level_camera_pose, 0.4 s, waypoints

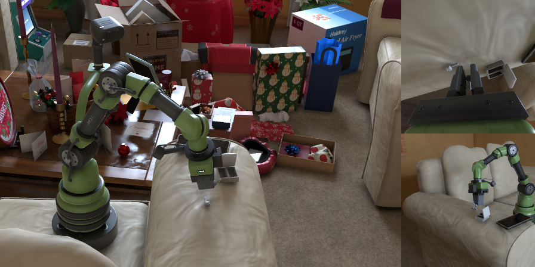R 51 795 1021, 19 97 17, -2 -17 98, 13. Camera 840, 3 54 84, 100 -5 0
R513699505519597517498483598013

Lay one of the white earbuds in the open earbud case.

R517697508508600496430509571009
